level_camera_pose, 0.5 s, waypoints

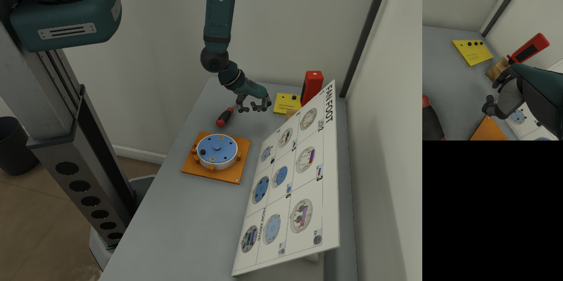R 105 553 658, 1 100 0, 100 -1 -1, 11, tips 18 29 106, 18 65 107, 6 44 74. Base. Camera 632, -4 71 70, 100 5 0
R526638415501600500600499499011t500500500i500500500m500500500 B500500500

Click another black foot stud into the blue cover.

R564647448500600500598500521010i500499500
